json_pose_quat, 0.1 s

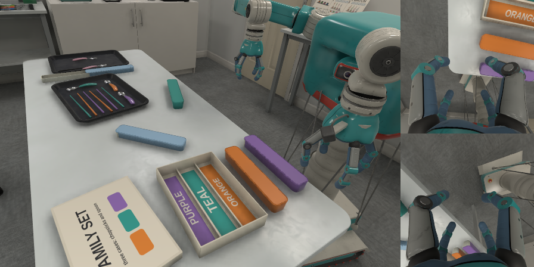R 386 -179 125, 0 0 -100, -46 89 0, 78, tips 0 -50 123, 42 0 123, 0 42 123, -42 0 123. L 445 351 148, -1 0 -100, 93 -37 -1, 86, tips 0 50 124, 49 0 123, 0 -49 123, -49 0 123. Base. Camera 803 626 455, -24 -79 -57, -97 25 6
{"right": {"position": [0.386, -0.179, 0.125], "rotation": [0.003, -0.235, 0.972, 0.002], "gripper": 0.078, "thumb": [0.000, -0.050, 0.123], "index": [0.042, 0.000, 0.123], "middle": [0.000, 0.042, 0.123], "ring": [-0.042, 0.000, 0.123]}, "left": {"position": [0.445, 0.351, 0.148], "rotation": [0.003, -0.828, -0.561, 0.004], "gripper": 0.086, "thumb": [0.000, 0.050, 0.124], "index": [0.049, 0.000, 0.123], "middle": [0.000, -0.049, 0.123], "ring": [-0.049, 0.000, 0.123]}, "base": [0.000, 0.000, 0.000]}

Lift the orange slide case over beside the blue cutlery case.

{"right": {"position": [0.395, -0.236, 0.131], "rotation": [0.002, -0.303, 0.953, 0.000], "gripper": 0.066, "thumb": [0.000, -0.041, 0.123], "index": [0.038, 0.000, 0.123], "middle": [0.000, 0.038, 0.123], "ring": [-0.038, 0.000, 0.123]}, "left": {"position": [0.462, 0.334, 0.131], "rotation": [0.002, -0.724, -0.689, 0.001], "gripper": 0.063, "thumb": [0.000, 0.045, 0.124], "index": [0.038, 0.000, 0.121], "middle": [0.000, -0.038, 0.121], "ring": [-0.038, 0.000, 0.121]}}
